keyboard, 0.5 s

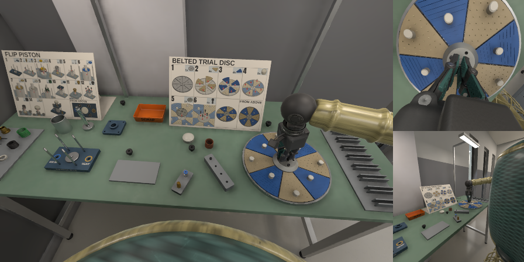R 328 542 390, 22 97 4, 15 0 -99, 8. Base. Head 17 47. Camera 601, 0 73 69, 100 0 0

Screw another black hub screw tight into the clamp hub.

> a1 r1 w3 q10 z15
